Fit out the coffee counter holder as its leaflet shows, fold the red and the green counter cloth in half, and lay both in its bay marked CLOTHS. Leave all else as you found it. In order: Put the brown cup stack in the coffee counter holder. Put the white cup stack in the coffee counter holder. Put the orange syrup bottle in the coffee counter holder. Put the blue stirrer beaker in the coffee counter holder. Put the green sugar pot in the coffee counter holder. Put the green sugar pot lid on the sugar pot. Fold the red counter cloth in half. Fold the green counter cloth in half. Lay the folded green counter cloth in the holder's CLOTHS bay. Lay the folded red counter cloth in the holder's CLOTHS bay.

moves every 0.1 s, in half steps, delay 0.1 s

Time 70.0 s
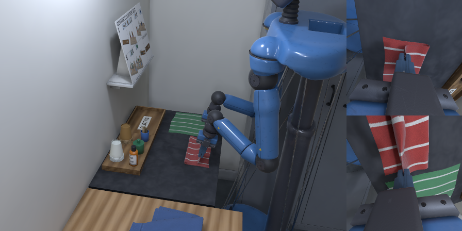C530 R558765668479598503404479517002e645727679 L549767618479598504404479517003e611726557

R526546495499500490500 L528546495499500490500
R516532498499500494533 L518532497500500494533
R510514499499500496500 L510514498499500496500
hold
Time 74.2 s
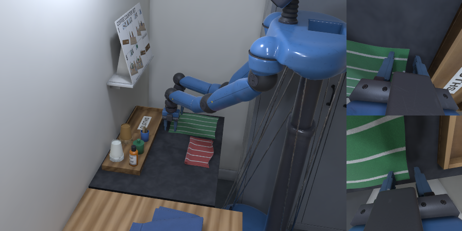C530 R521776747500600500402500520045e588713704 L510776696501600505402500521046e555697631

R500506500
R500508500500500500460 L500506500500500500460
R500508500500500500460 L500506500500500500460
R500508500500500502460 L500506500500498500460
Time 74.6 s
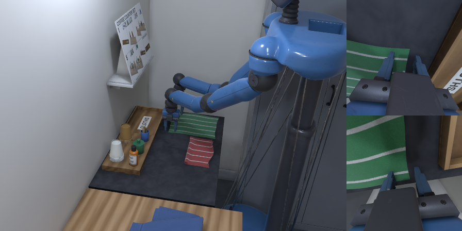C530 R521776747500600500402500520045e588713704 L510776696501600505402500521045e554696631

R496508501500500502461
L496506501500500502468
hold
hold
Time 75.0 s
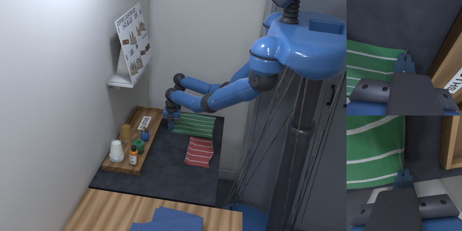C530 R521776747501600500402501520003e588713704 L510776696501600505402500520003e555696631

L498508499
R496506501
hold
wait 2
R502500500499500504500 L503502497500500502500
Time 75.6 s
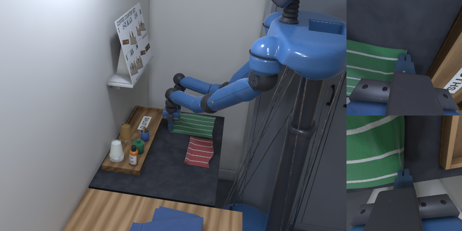C530 R521776747501600500402501520002e588713704 L510776696501600505402500520002e555697631

R512490497500500506500 L513492495501500506500
R530472494502500510500 L529474493502500510500
R545454491503500514500 L545458491503500514500
R561444487503500518500 L562448486506500515500
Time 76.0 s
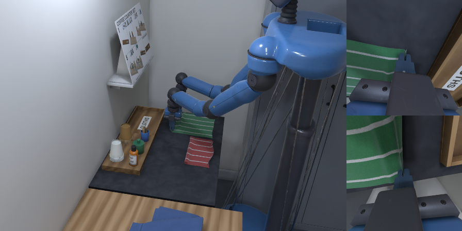C530 R524773746496600501402496520002e593717701 L513774696497600507402496520002e560704626

R570442484503500518500 L572444484508500515500
R578452484504500515500 L580454482509500512500
R584466482503500512500 L586468482512502507500
R590484481500500508500 L592484480513502501500
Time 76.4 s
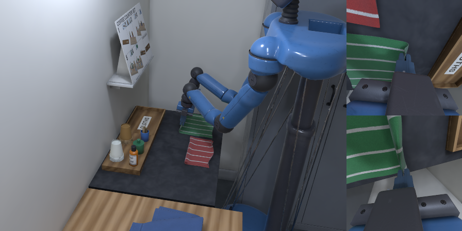C530 R539761743483598504404482520002e610724693 L528762692486598513403484520002e574716615

R594498480500500506500 L594496480514502497500
R590510481 L590508479513502495500
R580518483 L582516481513502493500
R567526487500500498500 L568524485510502491500
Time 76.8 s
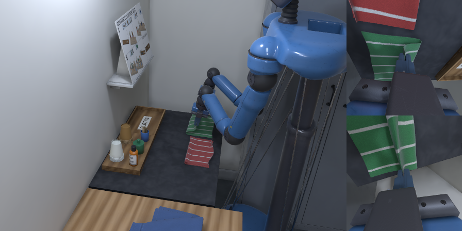C530 R559760739477597504405477519002e625728682 L548761688488596523403483520002e584724602

R553534490501500496500 L555532488508500490500
R542542493500500492500 L541542491503500489500
R533548493498500490500 L531548494501500489500
R524540496498500490500 L523542494501500489500
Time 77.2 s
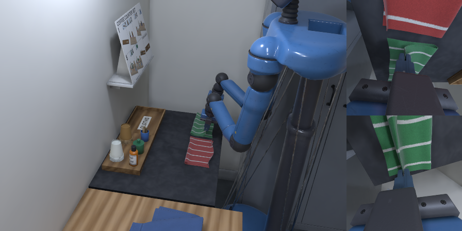C530 R572768736481598503404480519002e633729674 L561768685495596529403489519002e589726594

R514526498500500494534 L515528494500500494534
R508512498 L507514496499500496500
hold
R500498500 L498498500
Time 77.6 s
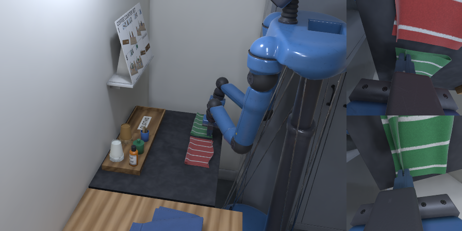C530 R575774735485599503403485519002e634728673 L565775684500596529402494519009e590727591

hold
hold
R500500500
hold
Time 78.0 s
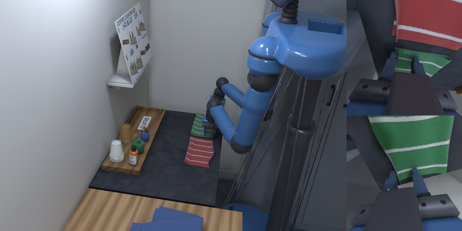C530 R575774736485599503403485520036e634728673 L565774684500596529402494519036e590727592

hold
hold
R498490500 L498490500
R496478501500500498497 L496478501500500500497
R488468501 L488468503498500500500
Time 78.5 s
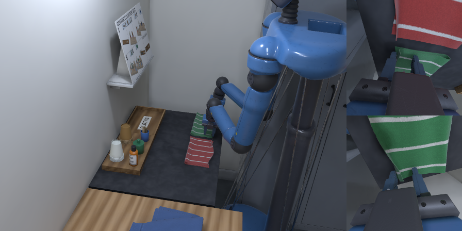C530 R575772736485599503403485520036e634728673 L565773685500596529402494519036e590727592

R476464504 L476466504492500502500
R454472508499500496500 L455474511485500504500
R433486513498500492500 L434488517477498506500
R422498516498498490500 L423500522471496507500
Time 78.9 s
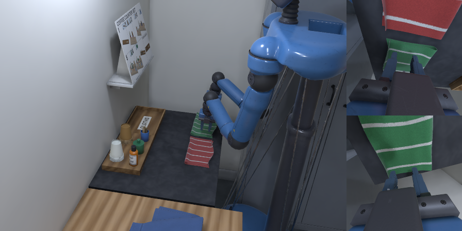C530 R567766737488599502403488520036e629729678 L557767686498598521402493520033e587725598

R423506516498498490500 L425508521470498506500
R445518510497500488500 L444518514477500498500
R468528504498500486500 L467528507485500491500
R485530500498500486500 L486532502493500489500
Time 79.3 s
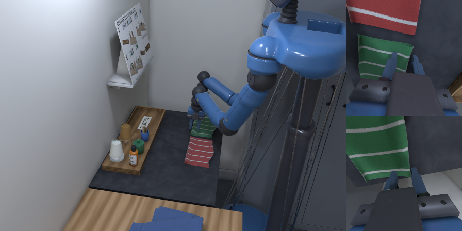C530 R553769740497600500402497519033e616727689 L543770690498600502402497520033e578717615

R498528499497500488500 L498528499498500490500
R502522500499500494500 L502522500
R502514501 L500514500500500498500
R500506502 L500506500
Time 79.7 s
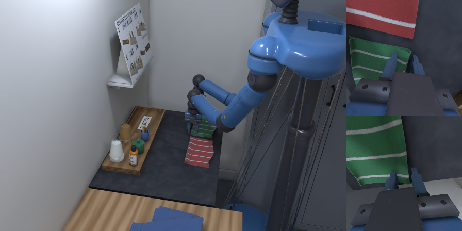C530 R552775740504600499402504519033e612725691 L542776690503600499402503520033e575715618

R500502500
hold
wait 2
R500502500 L502504500
R500506500
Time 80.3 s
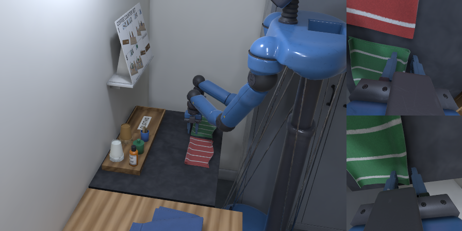C530 R552775740504600499402504519033e612725691 L542776690504600499402504520034e574714619

R502508500
R502508500500500500467 L500504500502500500467
hold
hold
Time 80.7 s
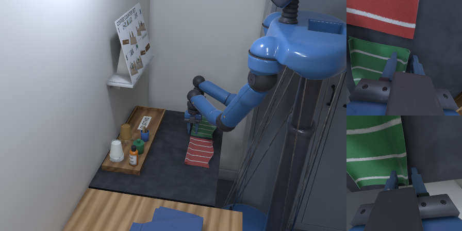C530 R552776740504600499402504519033e612725691 L542776690504600500402504520034e574715618

hold
hold
hold
hold
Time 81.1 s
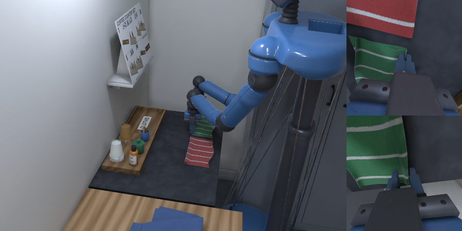C530 R553776740505600499402505519019e612725691 L542776690504600500402504520004e574714619

hold
R502508500
hold
hold
R500496498499500502500 L501496498499500502500
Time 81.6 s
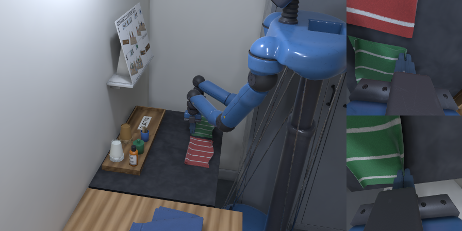C530 R552776740504600500402504519005e612725691 L542776690504600500402503520004e574715618

R495482497500500508500 L497482497500500508500
R487456497502500516500 L488458495502498516500
R481428497504500524500 L480432495504498522500
R473410492505500528500 L475416492505500528500
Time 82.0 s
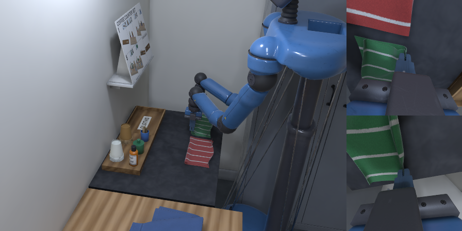C530 R550768739495600501402495519002e614726690 L540769690495600501402495519003e576716617

R464404489506500530500 L468408490506500531500
R453408485504500532500 L457412484506500531500
R442416482504500532500 L443418480507500529500
R428430477505498528500 L430430475509500527500
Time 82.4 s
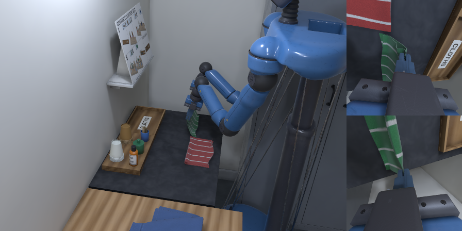C530 R541748737472596505406472518002e614726689 L532749687473596507406472518002e578718614

R415446474505498526500 L421446473509500527500
R404472479505500526500 L410472480511502526500
R398496489505500526500 L402498488511504526500
R399518499504498524500 L398518497510504524500
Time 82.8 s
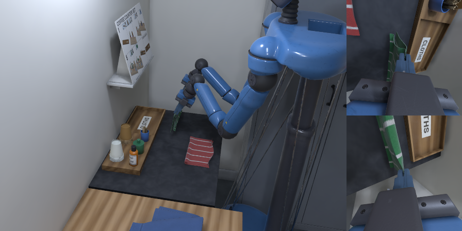C530 R522739732454589508413454517002e609725690 L513740682455588514413453516002e576719610

R401534509504500522500 L403534506510504522500
R406546514505500519500 L406544512510504522500
R411552515504500517500 L411550515509504520500
R413554514503500518500 L413554514509504520500
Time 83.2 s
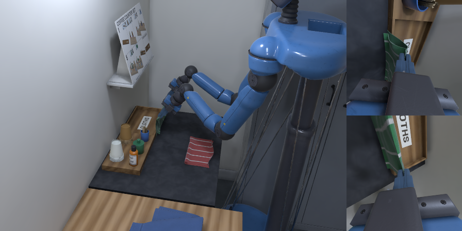C530 R500746734441580510421441514002e603723692 L491748683441578521423438515003e572719608

R413552516504502515500 L415554514509504518500
R423548516503502514500 L423548514508504515500
R434544515503500512500 L433542513507502513500
R443542512502500510500 L443538511505502511500
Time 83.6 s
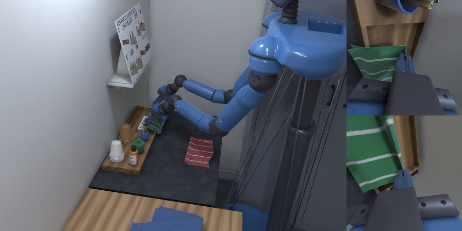C530 R482757737433573511428432514002e594719694 L473759686433569527431428513003e566716609

R449538511502500508500 L449536509504502507500
R453538510 L451536509503502503500
R455536510 L453534510500500502500
R465530509 L463528508
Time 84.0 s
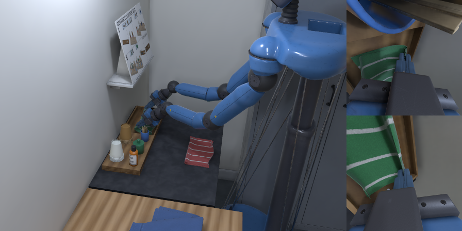C530 R470765739430570512431429513002e584713698 L461766688430565529436425512003e558710614

R477520506500500500519 L476520504500500500519
R490508502
L500500500
R502496501 L502498500
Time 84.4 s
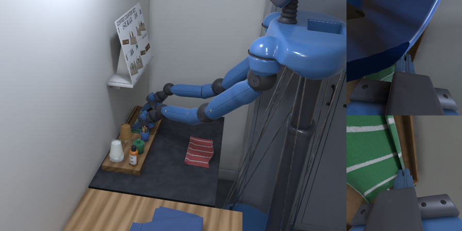C530 R465769740430570511431429513002e577707701 L457770689430565529436424512006e551704619

hold
hold
hold
hold
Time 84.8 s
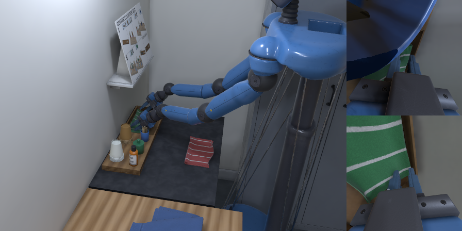C530 R465769740430570512431429513021e577707701 L457770689429565529436424512021e551703619

hold
R508490498 L510492498
R517478496 L517480496
R537460492 L534460495
R555444490500498498500 L554444492500498498500
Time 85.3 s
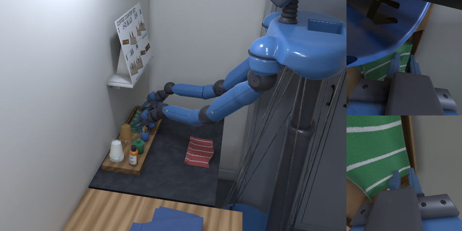C530 R467767739430570512431429513021e580709700 L458768689430565529436425512022e554707617

R577450486499498490500 L577450486497496488500
R594464482497500482500 L593464482495496479500
R602480480496500476500 L601478482491496473500
R606492477495500474500 L602490480488496470500
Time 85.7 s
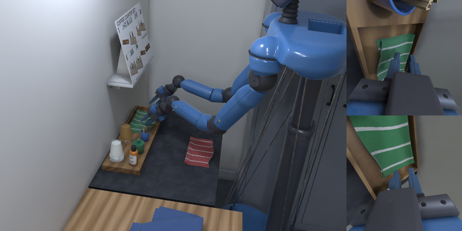C530 R483756736435575511426434513021e593718695 L474758686435571526429430512022e565716610

R603500467495500472500 L599498468488496468500
R597502452494500470512 L596502455490498468513
R589506436495502472500 L587506438490498470500
R580512424495502474500 L578510424489498474500
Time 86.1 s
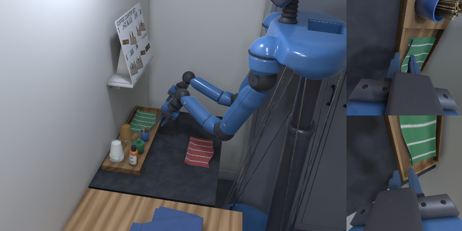C530 R506755729451587508414451515021e604724690 L496756679452586519415450516022e572720605

R571516414496500476500 L567514415490498476500
R562516410496500478500 L560518410490498478500
R555520407496500478500 L550520407491500480500
R549522403495502481500 L546520406491500480500
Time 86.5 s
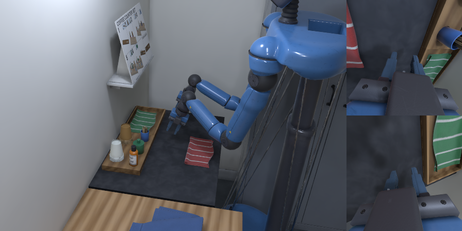C530 R522758711467594506407466517033e613727682 L512759661469594512407467518035e579725594

R547522401495502481500 L544520404491500482500
R545520404497500480500 L541520403492500484500
R543520402495500481500 L541522403492498484500
R542522407495502481500 L541524409493498481500
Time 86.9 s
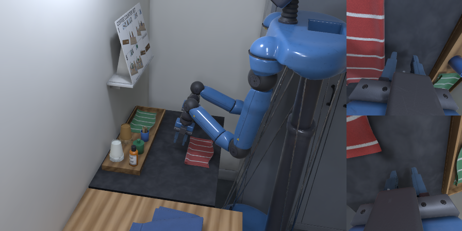C530 R532763690481598504404481519033e619728678 L522763640482598507404481520035e587728582

R533530426495502481500 L533530428493500479500
R524538448495500481500 L522536449493500479500
R510540475495500481500 L510540475493500481500
R500538492496500483500 L500538494496500485500
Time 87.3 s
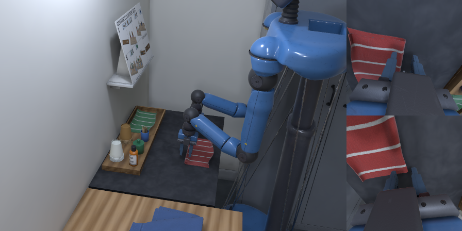C530 R540769674495600502402495521033e621728676 L529770624497600502402496520035e593729576

R500528500 L498528500498500490500
R500518500 L500518500
R502508500
R502502500500500500500 L502504500
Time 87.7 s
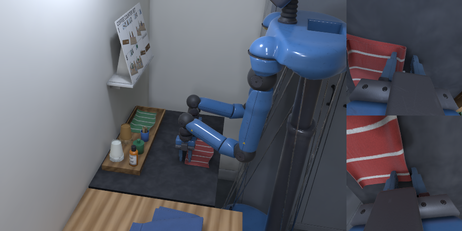C530 R540776673503600500402503521033e617728676 L529776623505600499402505520035e591728577

R500500500
hold
hold
hold
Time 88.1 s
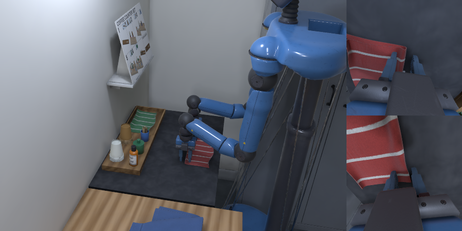C530 R540776673504600500402504521034e617728676 L529776623504600499402504520034e591728577

hold
R500502500 L500502500
R500504500
R500504500
R500506500500500500466 L500502500500500500466
hold
R500504500
hold
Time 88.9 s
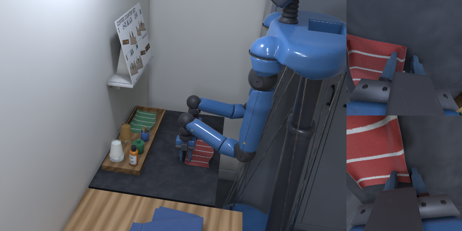C530 R540776673504600500402504521034e617728676 L529776623504600499402505520034e591728578

hold
hold
L498504500
hold
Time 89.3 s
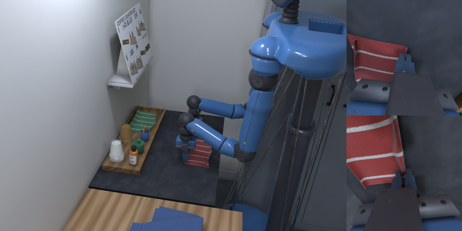C530 R541776673504600500402504521010e617728676 L530776623505600499402505520003e591728578

R498506500
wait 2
R495494505499500504500 L497494505501500506500
R493478512500500508500 L494478510502500510500
R489452521504498515500 L489452521504500517500
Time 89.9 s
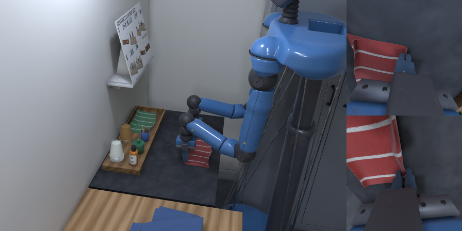C530 R540775673503600500402503521010e618728676 L529775623503600500402503520002e592729577

R487428530506498523500 L487432530505500526500
R486416541505498528500 L485418539506498530500
R482412552505500528500 L484414550506498530500
R476418566505500526500 L480422565505500528500
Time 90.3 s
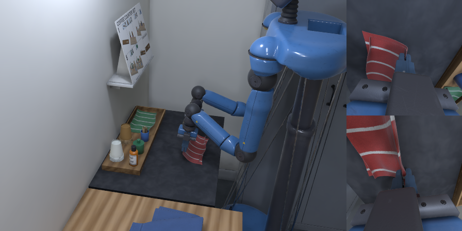C530 R537761679486599502403486519010e621728677 L526762630486599503403485519002e592729578

R472430577504498524500 L474432577506500525500
R471444588505498519500 L475444587507500521500
R472452594504500517500 L476452593506500517500
R471462596504500517500 L474460593506500515500
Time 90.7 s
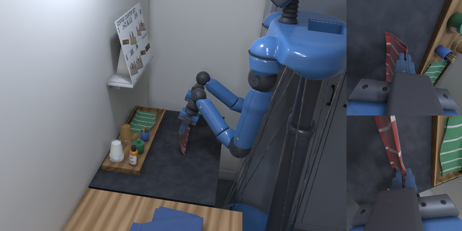C530 R532745696469595505407468518010e619728679 L522746646467594508408466518002e586727586

R467470595504498515500 L471468594505500513500
R456480594504498515500 L460480593506500515500
R442492589505500519500 L446492588506500517500
R429508576505500519500 L433508577507502519500
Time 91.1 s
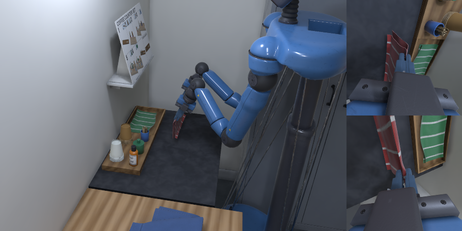C530 R524738717457590507411457516010e611726685 L515739667457590511412456516002e578723601

R419522562503500520500 L419524562507502521500
R412536545504500522500 L412538543509502520500
R409546530505500521500 L409546530509502518500
R407552518505500519500 L406552520507502519500
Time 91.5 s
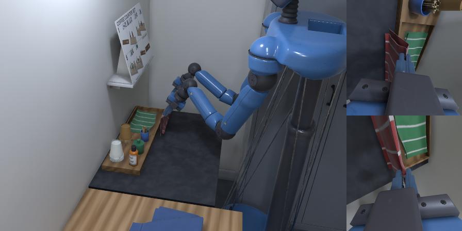C530 R506743732444583509419444514010e604723691 L498743682445582516419443514002e573719609

R410554513503502518500 L408554513506502517500
R416552511502502516500 L416552511506504515500
R426546509503500514500 L424548509505502513500
R435540504503500512500 L434544507504502509500
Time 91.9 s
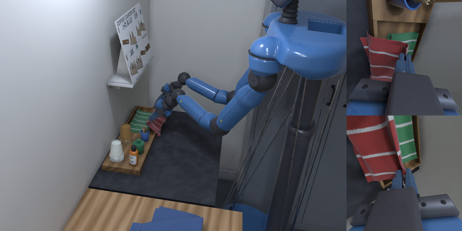C530 R487754737434574511427433513010e596720694 L478755686435574520427433513002e566715612

R443538504502500508500 L441538505502502508500
R447538503501500504500 L447536503501500506500
R451538502 L450538505
R461530502500500502500 L459532502
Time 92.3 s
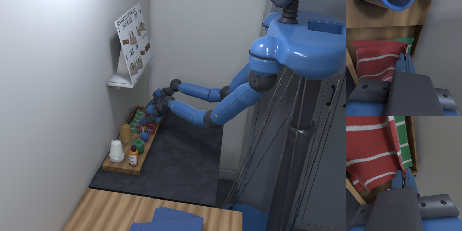C530 R473763739430570512431429512010e587714697 L465763689431569522432428512002e558709617

R473520501500500502512 L473522501500500500520
R487508499 L487510499
hold
L501496498
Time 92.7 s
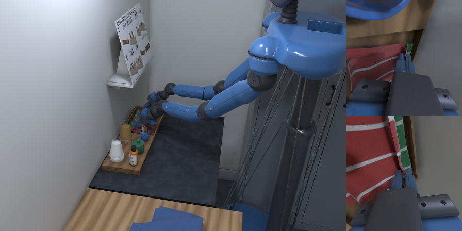C530 R467768739429569512432428512013e580709700 L458768690431569522432428512002e551702621

hold
hold
hold
hold
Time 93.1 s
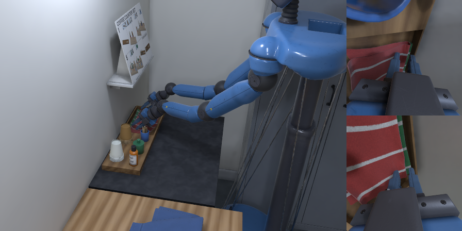C530 R467767739429569513432428512022e580709699 L458768689431569522432428512022e551702621

hold
hold
R500498500
R500498500
R500498500 L501498498
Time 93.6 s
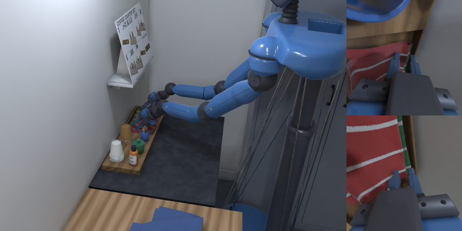C530 R467767739429569512432428512022e580709700 L458768689431569522432428512022e551702621

hold
hold
L500500500
R500498500
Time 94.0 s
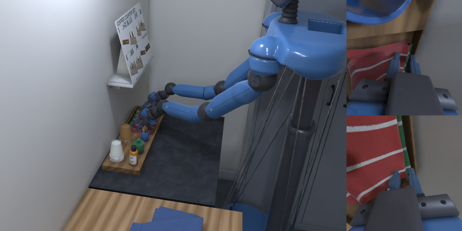C530 R467767739429569512432428512022e580709699 L459768689431569522432428512022e552703621

R506492499 L506494499
R514484498 L514486498
R530470494 L530472494
R549450491500498498500 L549454489500500498500
